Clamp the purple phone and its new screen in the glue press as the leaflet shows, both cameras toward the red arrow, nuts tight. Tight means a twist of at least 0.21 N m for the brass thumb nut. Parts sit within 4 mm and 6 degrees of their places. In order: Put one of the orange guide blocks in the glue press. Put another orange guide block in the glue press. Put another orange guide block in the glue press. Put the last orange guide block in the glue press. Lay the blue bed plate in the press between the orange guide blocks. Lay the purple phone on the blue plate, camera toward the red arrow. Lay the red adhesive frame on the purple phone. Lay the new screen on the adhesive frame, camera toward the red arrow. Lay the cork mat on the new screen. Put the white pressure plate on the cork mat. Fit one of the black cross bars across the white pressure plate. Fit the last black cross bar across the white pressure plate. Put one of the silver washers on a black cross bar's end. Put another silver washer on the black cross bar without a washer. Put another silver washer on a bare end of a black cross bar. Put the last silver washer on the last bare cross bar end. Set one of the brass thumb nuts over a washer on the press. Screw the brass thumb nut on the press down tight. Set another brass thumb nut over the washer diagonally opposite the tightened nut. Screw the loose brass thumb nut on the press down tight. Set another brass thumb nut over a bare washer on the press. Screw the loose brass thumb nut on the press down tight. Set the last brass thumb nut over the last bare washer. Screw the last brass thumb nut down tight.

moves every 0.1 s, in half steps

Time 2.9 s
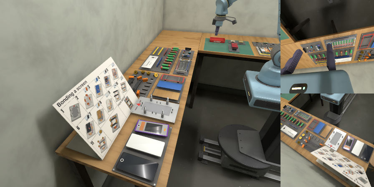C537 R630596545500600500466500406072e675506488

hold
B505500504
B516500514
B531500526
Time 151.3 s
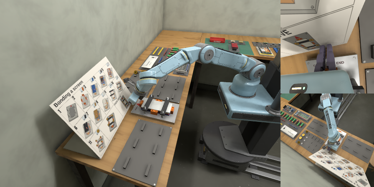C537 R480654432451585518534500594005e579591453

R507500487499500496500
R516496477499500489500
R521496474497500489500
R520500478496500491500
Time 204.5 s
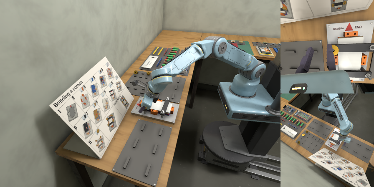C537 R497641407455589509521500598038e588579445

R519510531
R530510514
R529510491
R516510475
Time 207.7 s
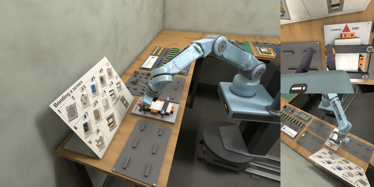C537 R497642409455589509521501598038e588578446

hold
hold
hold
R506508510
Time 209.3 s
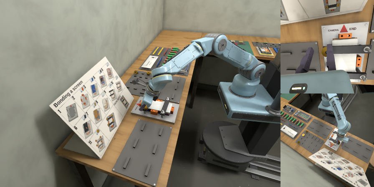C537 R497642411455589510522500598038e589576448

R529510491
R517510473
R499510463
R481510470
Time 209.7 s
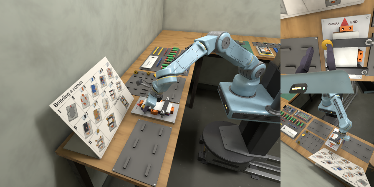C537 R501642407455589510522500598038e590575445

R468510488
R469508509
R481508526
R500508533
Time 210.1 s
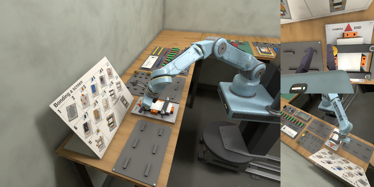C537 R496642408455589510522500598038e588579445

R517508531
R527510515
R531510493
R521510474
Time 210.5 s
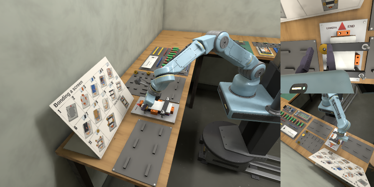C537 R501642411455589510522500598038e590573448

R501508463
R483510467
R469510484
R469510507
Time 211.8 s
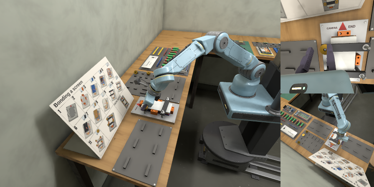C537 R499642411455589509522501598038e590574448

R506500510
R509500515
R510504517
R507514512
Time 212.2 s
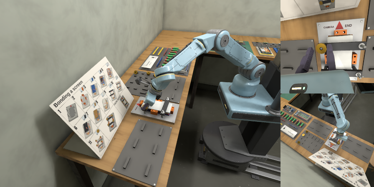C537 R501642413456589510522500598038e591572450

R501522502500500500484
R499518496
R498506491
hold
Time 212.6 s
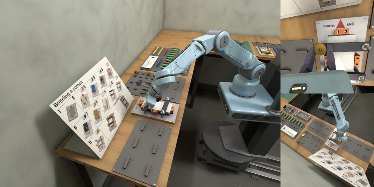C537 R501646413455589510521500598031e590573449

R502502507500502498500
R502500507500510500500
R502500507502520500500
R502500507502524499490
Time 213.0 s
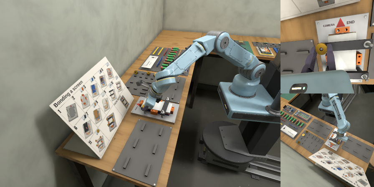C537 R502646412456589512528500596027e590574447

R502500507500526500500
R502500507500522500500
R502500509500516500500
R500500508500512500500
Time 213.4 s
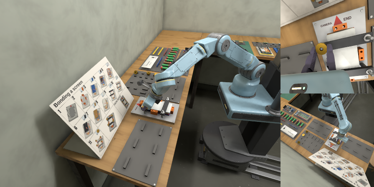C537 R502646412458589518539500592027e591576444

R500500508500514500500
R500500508500514500500
R500500500500498500500
hold
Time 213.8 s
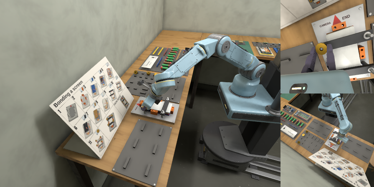C537 R502646412459589519542500591027e590576443

hold
hold
hold
R499496504500504502500
R499492506500510502500
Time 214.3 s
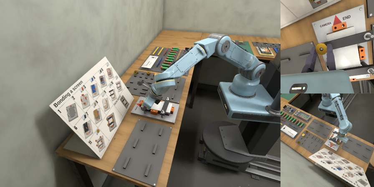C537 R502646412459589519542500591027e591576443

R499490506500516502500
R501490504500518502500
R500500500500496500500
hold
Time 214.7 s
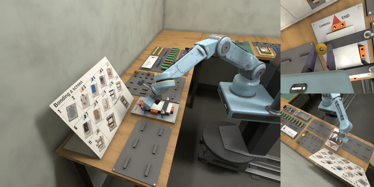C537 R502646412459589520544501590027e590577442

hold
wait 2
R501494504500504500500
R500490506501510502500
R501490504501516502500
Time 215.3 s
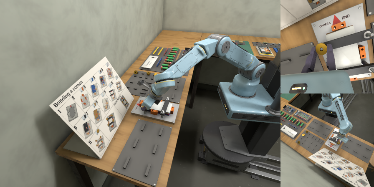C537 R502646412459589520545500589027e591576442

R501490504500518502500
R500498500500496500500
R500498502
hold
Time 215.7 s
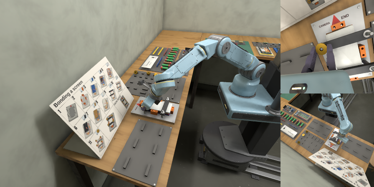C537 R502646412460589521547500588027e591577442

hold
hold
R501494504500504500500
R500490506500510502500
R500490506500516502500
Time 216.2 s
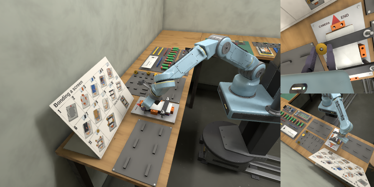C537 R502646412460589522548500587027e591577442

R501490504500518502500
R500498500500496500500
hold
hold
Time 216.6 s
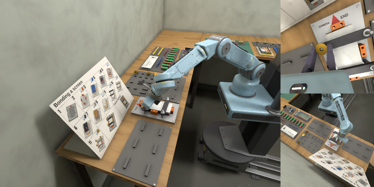C537 R502646412460589522549500587027e590577441

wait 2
R501494504500504502500
R501490504500510502500
R501490504500516502500
R501490504500518502500
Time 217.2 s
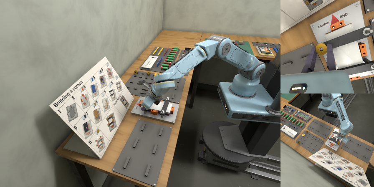C537 R502646412461589523552500586027e591578441

R500498500500496500500
hold
hold
hold
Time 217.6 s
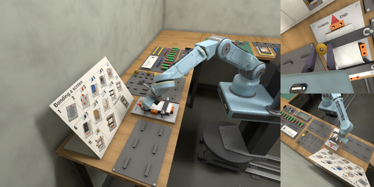C537 R502646412460589523551500586027e590578441

hold
R501494502500504500500
R501490504500510502500
R501490504500516502500
R501490504500518502500
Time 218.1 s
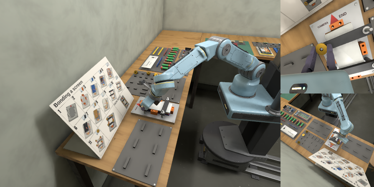C537 R502646412462589525554500584027e591578440

R500498500500496500500
hold
hold
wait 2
R500500500500500500500
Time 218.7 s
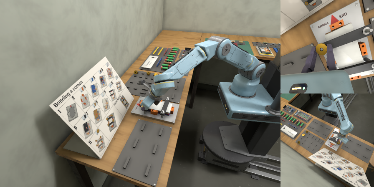C537 R502646412461589524553500585027e590578440

hold
hold
hold
R500500500500500500511
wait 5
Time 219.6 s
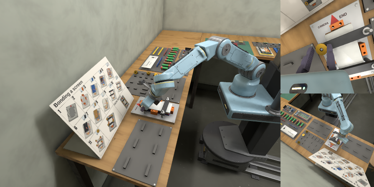C537 R502646412461589524553500585038e590578440

hold
hold
R502500500
R503500503
R503492505
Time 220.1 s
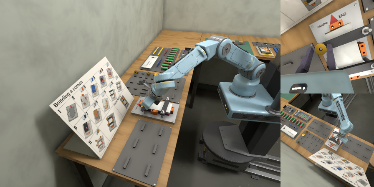C537 R503646412461589524553500585038e591578441

R501474502
R500464502500488500500
R496476501500454500500
R491494502500436500500
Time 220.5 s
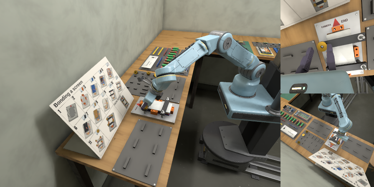C537 R502640413457589514532500595038e592573445

R487500495500458502500
R488504489500486500500
R494506490
R497506497
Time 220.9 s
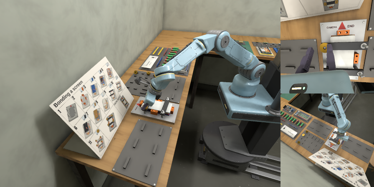C537 R500641411455589509520500598038e591573448

R500504500
hold
R500500500
hold
hold
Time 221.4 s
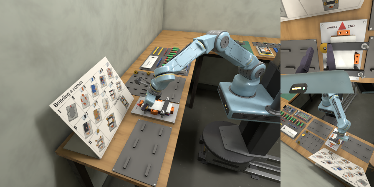C537 R500641411455589509521500598038e590573448

hold
R503502497
R513504489
R515506479
R501506469
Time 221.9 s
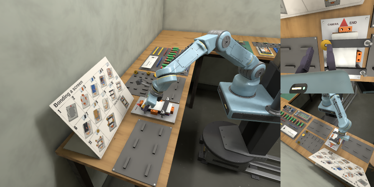C537 R502642409455589509521500598038e591573446

R484510471
R470510486
R466512504
R473512524
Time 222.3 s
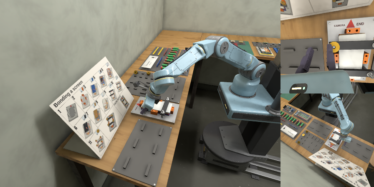C537 R499642405455589509521500598038e589579443

R489510536
R509510537
R522510526
R528510503
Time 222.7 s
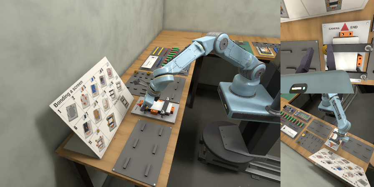C537 R499642410454588508520501598038e590574447

R525510483
R508510469
R492510465
R476508473
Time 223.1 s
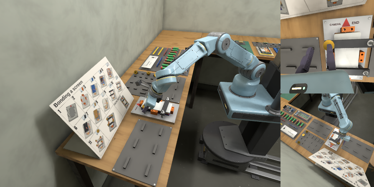C537 R501642407455589510521500598038e590576444

R468508496
R474508522
R489508536
R509508537
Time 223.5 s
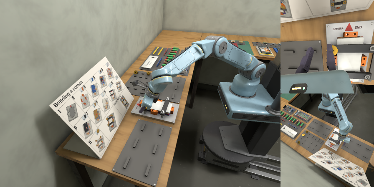C537 R497642408455589508520501598038e588578445

R525508525
R531510501
R523510481
R508512467
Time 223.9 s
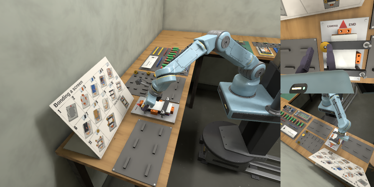C537 R501642410454588509521500598038e591573447

R491510463
R474508473
R467508498
R476506523
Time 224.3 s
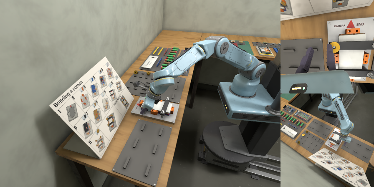C537 R499642405455589509521500598038e589579443

R489508536
R511508532
R521508522
R517508513
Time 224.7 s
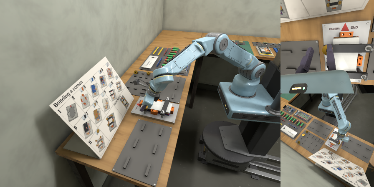C537 R499642410454589509520501598038e590575447

hold
R503508505
hold
R500500500500498500500
R503498505500492498500
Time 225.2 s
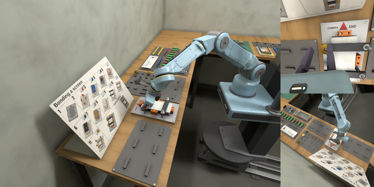C537 R499642411454589508520501598038e590574448

R506498510500488498500
R508500516500486498500
R506506516500484498500
R502516509500484500500
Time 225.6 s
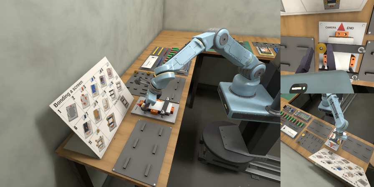C537 R501643413455589504509500600038e590571452

R500522500500488500484
R500514494500494500500
R500504494
hold
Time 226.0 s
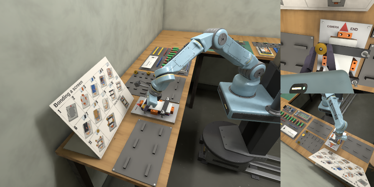C537 R501646412455589501503501600029e590572453

R500500502500504500500
R501500502500512500500
R501500502500520500500
R501500502500526500490
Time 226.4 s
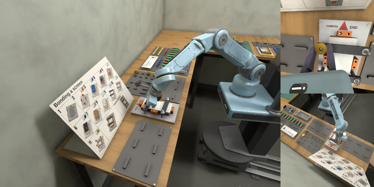C537 R501646412455589504510501599029e590572451

R501498502500528500500
R503498503502526500500
R501498502502522500500
R501498502500514500500
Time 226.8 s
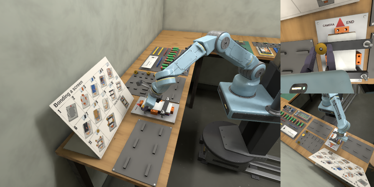C537 R502646412456589513528500596029e591574446

hold
hold
R500500508500502500510
R501500511500498500507
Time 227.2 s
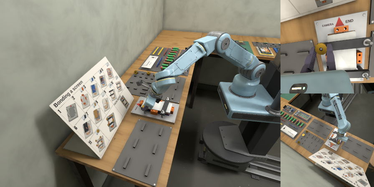C537 R502646413457589514530500595032e591574446

R500500506500484500500
R498498500500474500485
R497500497500480500500
R499500496
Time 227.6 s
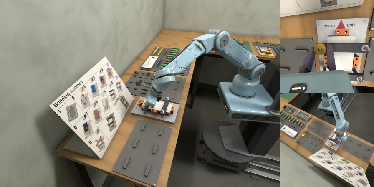C537 R501645412455589507517500599030e590572449

hold
R501500502500502500500
R501500502500510500500
R503500503500520500500
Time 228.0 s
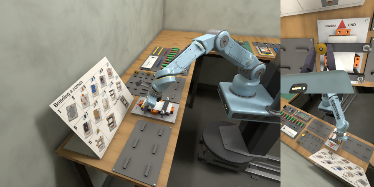C537 R501645412455589508519500598029e590573449

R501500502500524500500
R501500502500522500500
R501500504500516500500
hold
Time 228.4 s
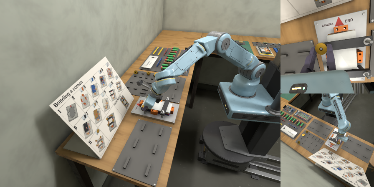C537 R502646412457589514533501595028e591574445

R499500504
R499500504502502500490
hold
hold
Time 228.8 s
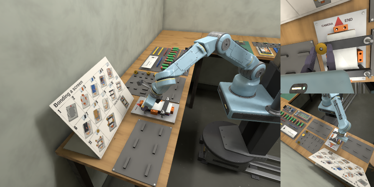C537 R502646412457589515533501594028e591574445

R501500504500510500500
R501500504500518500500
R501500504502522500500
R501500504502522500500
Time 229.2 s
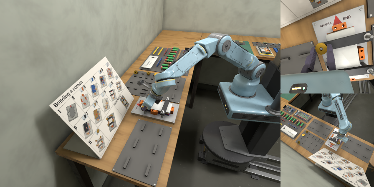C537 R502646412459589519543500590028e591576442

R501500504500522500500
R501500504500522500500
R501500504500522500500
R501500504500522500500
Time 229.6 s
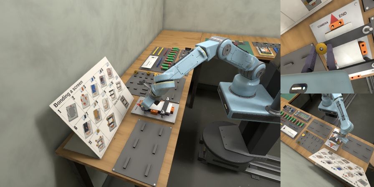C537 R503646412462589525555500584027e591578439

R501500504500518500500
hold
hold
R500500500500500500500
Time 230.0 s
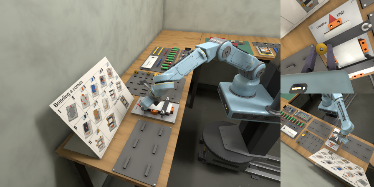C537 R503646412463589526559501581027e591580438

hold
hold
hold
R500500500500502500511
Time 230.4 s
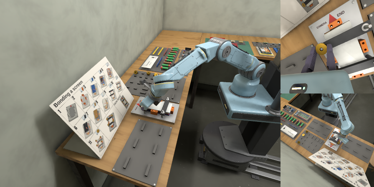C537 R503646412463589526559501581027e591580438

hold
R500500500500500500500
hold
hold
R501500502500502500500
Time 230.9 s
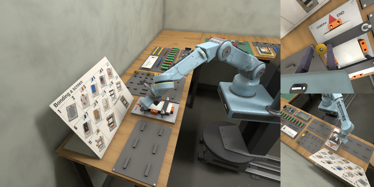C537 R503646412463589526559501581038e591580438

R504496507500504500500
R504474507502504500500
R500448506
R502444525500502500500
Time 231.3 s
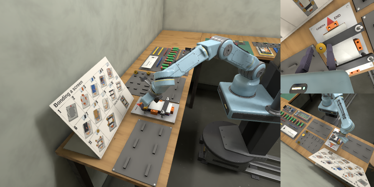C537 R503640413463589528561500580038e592577439

R507456555500504500500
R510476583500504498500
R513492598500504498500
R513500606500506500500
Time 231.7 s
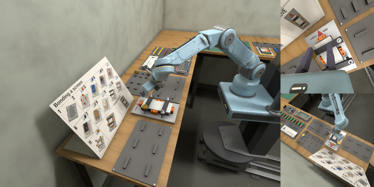C537 R505634430465589529563500578038e595567449

R512500608500506500500
R512502608500506500500
R513504606500506500500
R513506606500506500500
